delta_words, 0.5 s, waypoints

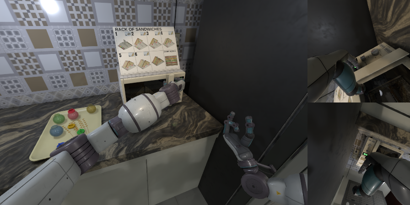R 380 346 430, 8 -92 38, -39 32 86, 29, tips 21 23 153, 22 92 155, 8 54 93. L 112 321 776, -34 9 94, -94 1 -34, 57, tips 21 -21 153, 30 -99 155, 6 -98 153. Base. Head -1 32. Camera 527, 0 53 85, 100 0 0

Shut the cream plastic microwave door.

R right 1 down 1 open 1t500500500i500500500m500500500 L right 7 near 26 tipaway 0 open 4t501500500i500502500m500492502 B500500500 E499500
